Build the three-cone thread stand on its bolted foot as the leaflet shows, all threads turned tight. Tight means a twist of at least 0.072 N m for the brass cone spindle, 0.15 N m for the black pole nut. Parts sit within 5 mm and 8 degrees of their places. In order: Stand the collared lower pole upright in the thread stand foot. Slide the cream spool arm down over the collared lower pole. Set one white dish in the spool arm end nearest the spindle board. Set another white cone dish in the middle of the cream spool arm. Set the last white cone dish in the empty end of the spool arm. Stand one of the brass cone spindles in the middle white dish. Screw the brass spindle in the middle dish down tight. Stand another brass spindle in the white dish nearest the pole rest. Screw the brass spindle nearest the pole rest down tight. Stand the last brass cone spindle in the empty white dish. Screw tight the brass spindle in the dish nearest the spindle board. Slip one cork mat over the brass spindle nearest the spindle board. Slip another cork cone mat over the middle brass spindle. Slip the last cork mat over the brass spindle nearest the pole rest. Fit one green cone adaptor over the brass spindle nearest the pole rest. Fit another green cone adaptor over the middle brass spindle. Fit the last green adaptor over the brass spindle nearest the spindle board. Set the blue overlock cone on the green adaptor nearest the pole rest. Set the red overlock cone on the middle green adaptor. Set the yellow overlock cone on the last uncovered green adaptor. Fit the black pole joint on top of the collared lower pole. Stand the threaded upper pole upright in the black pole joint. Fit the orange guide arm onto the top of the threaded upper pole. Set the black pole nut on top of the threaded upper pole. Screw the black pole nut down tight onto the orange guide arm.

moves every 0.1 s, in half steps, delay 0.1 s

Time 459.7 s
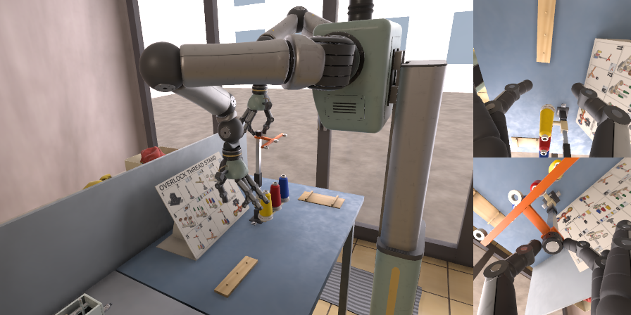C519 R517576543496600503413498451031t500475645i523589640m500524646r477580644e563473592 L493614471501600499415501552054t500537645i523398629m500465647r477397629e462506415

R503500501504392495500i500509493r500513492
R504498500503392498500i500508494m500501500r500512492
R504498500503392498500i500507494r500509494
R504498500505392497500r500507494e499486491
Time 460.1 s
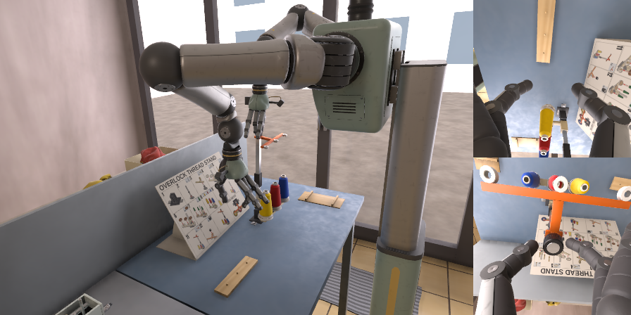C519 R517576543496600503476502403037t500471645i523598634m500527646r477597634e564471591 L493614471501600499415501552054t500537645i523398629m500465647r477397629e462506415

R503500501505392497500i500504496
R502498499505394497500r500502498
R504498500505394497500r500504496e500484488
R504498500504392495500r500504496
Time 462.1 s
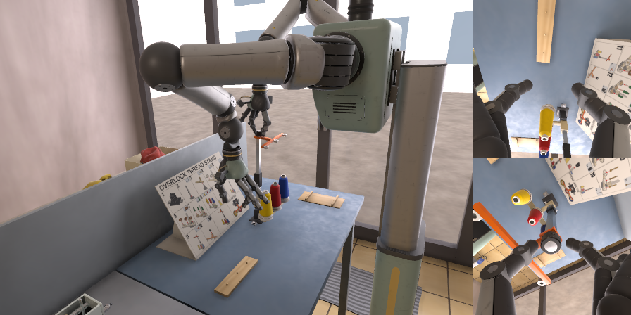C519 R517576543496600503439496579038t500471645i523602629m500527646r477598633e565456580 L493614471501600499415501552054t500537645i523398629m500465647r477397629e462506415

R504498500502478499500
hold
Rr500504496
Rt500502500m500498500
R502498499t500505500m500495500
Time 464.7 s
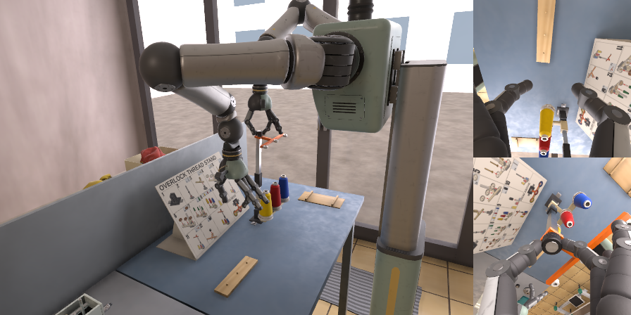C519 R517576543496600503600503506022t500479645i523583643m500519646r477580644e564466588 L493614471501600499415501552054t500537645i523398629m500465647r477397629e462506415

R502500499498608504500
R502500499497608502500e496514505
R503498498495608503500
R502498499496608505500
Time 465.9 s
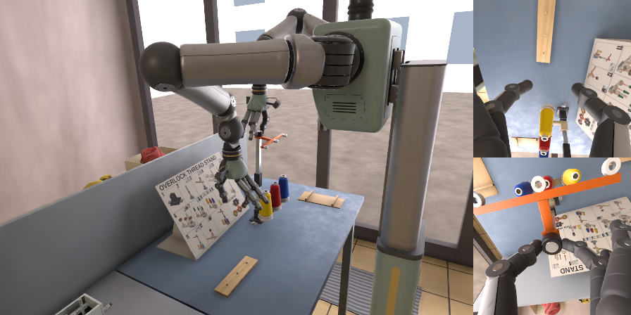C519 R517576543497600503429500430022t500479645i523582644m500519646r477578645e563475592 L493614471501600499415501552054t500537645i523398629m500465647r477397629e462506415

R502500499493608504500e501512506
R503500501496600505500
R504498500499562503500
hold
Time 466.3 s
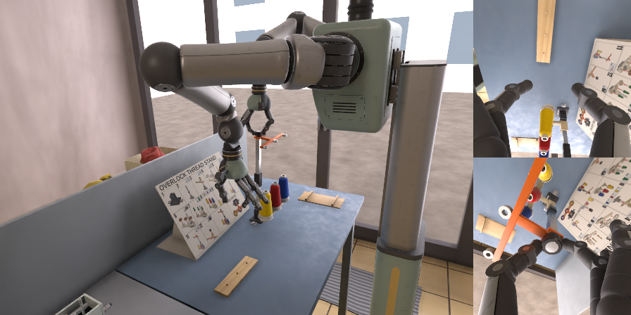C519 R516576543496600503400496501022t500479645i523582644m500519646r477578645e563477594 L493614471501600499415501552054t500537645i523398629m500465647r477397629e462506415

hold
R502500499500500500500
Rt500509497i500499500m500486495
Rt500503499i500499500m500495499
Rt500499500i500501500m500501500
Ri500501500
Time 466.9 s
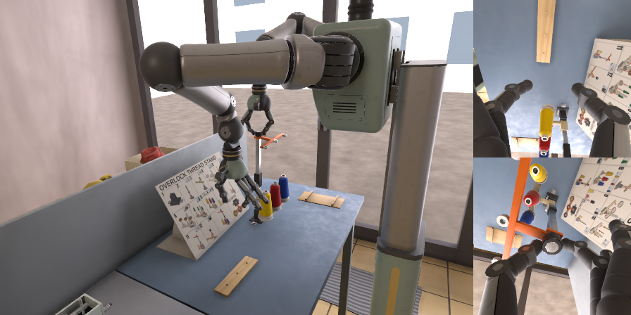C519 R517576543497600503401496511023t500479645i523581644m500520646r477578645e562478593 L493614471501600499415501552054t500537645i523398629m500465647r477397629e462506415

R503498501500492500500t500499500
R503498501502456499500t500499500m500500499
R503500498503416498500t500497500m500502500e500490496
R503500498503396498500t500493500i500507496m500506500r500508496
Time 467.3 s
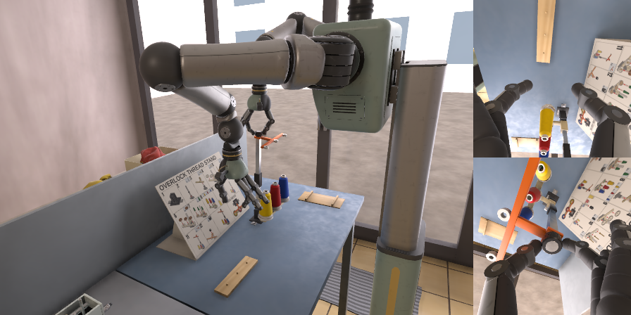C519 R517576543496600503401497488026t500477645i523582644m500521646r477578645e563478594 L493614471501600499415501552054t500537645i523398629m500465647r477397629e462506415

R504498500504392495500t500495500i500513491r500516491
R504498500504392495500i500514490r500516490e499486491
R502498499505392497500i500513490r500515490
R503498501505392497500i500509493r500511492
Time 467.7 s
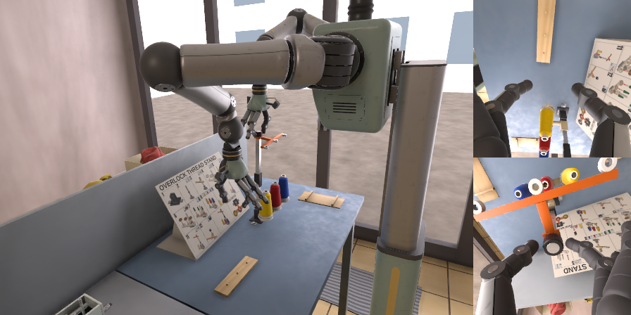C519 R517576543497600503440500420037t500472645i523594636m500526646r477592637e563475592 L493614471501600499415501552054t500537645i523398629m500465647r477397629e462506415

R503500498503392498500i500506495r500508494e500488493
R504500500503392498500
R504498500505392497500i500502498r500502498
R503498501505392497500e498486489
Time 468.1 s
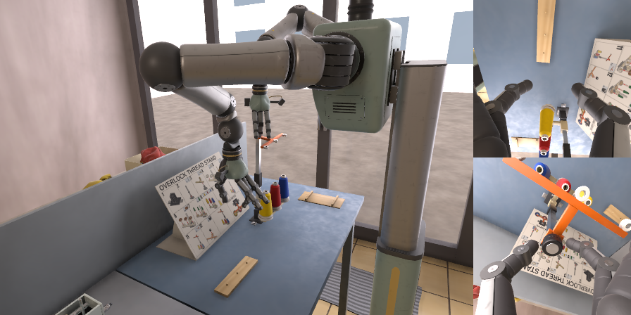C519 R517576543496600503517503401037t500472645i523601630m500527646r477602630e563472591 L493614471501600499415501552054t500537645i523398629m500465647r477397629e462506415

R503498501505394497500
R503498501505394497500
R504500500504392495500e499486491
R503498501504392495500
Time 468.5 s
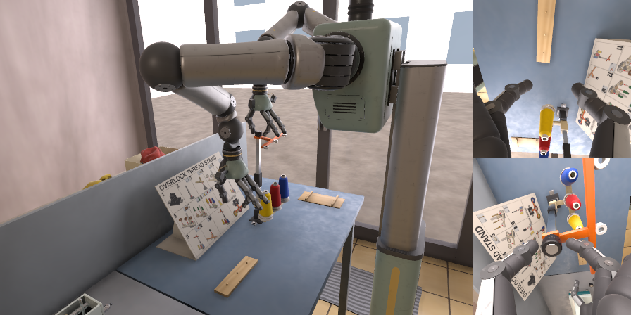C519 R517576543496600503582505444037t500472645i523602629m500527646r477602629e563469589 L493614470501600499415501552054t500537645i523398629m500465647r477397629e462506415

R503498501505392497500
R502498499503392498500e501486490
R502498499503394498500
R503500501505394497500
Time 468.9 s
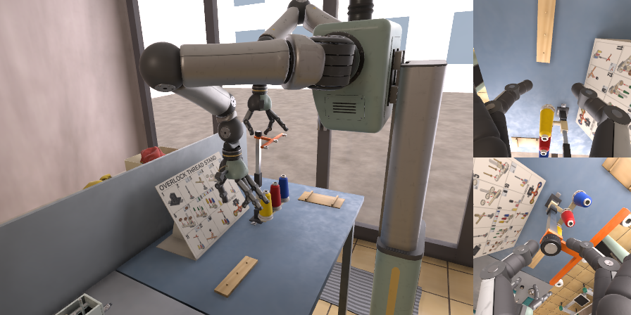C519 R517576543497600503598503521037t500472645i523602629m500527646r477602629e564465587 L493614471501600499415501552054t500537645i523398629m500465647r477397629e462506415

R503500501505392497500e498486489
R503498501505392497500
R503498501505392497500
R502498499502392496500e499486487
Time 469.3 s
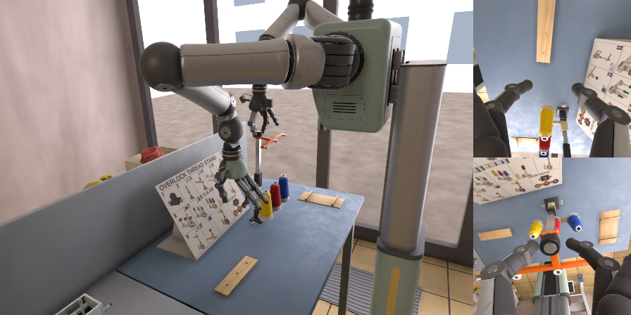C519 R517576543496600503552499585037t500472645i523602629m500527646r477602629e564462585 L493614471501600499415501552054t500537645i523398629m500465647r477397629e462506415

R502498499502392496500
R502498499505394497500
R504498500505394497500
R503500498505392497500e499484484
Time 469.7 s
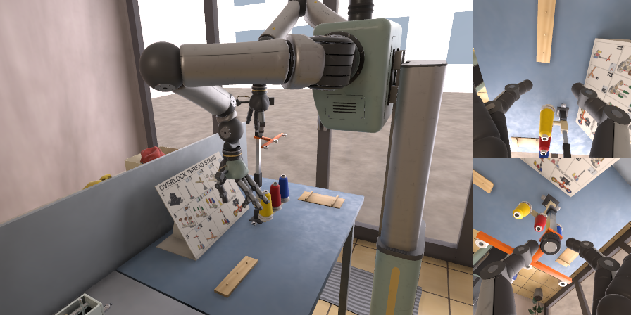C519 R517576543497600503474496597037t500472645i523602629m500527646r477602629e564459582 L493614471501600499415501552054t500537645i523398629m500465647r477397629e462506415

R503500501503400498500
R502498499502438499500
R503498501500478500500
R503498501500496500500
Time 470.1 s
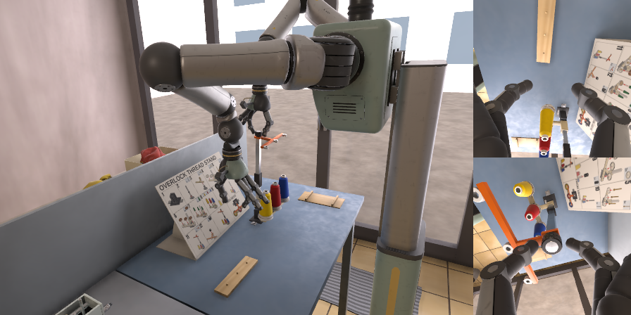C519 R517576543496600503425495566037t500472645i523602629m500527646r477602629e564456579 L493614470501600499415501552054t500537645i523398629m500465647r477397629e462506415

hold
Rt500502500m500499500
R502498499500502500500t500505500m500496500
hold
R502500499500500500500t500505500m500496500
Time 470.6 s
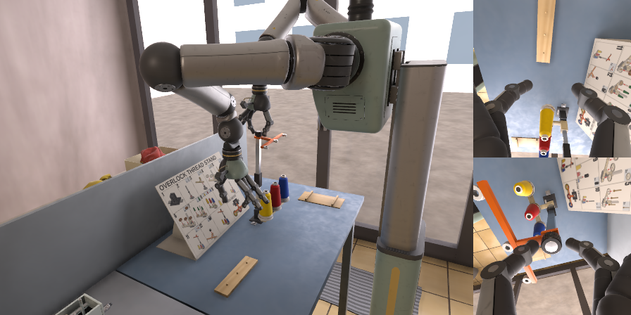C519 R517576543496600503425495566035t500473645i523602629m500526646r477602629e564456579 L493614471501600499415501552054t500537645i523398629m500465647r477397629e462506415

R503500501500498500500t500505500m500496500
R503500501500500500500t500505500m500496500
Rt500505500m500496500
Rt500502499m500497499
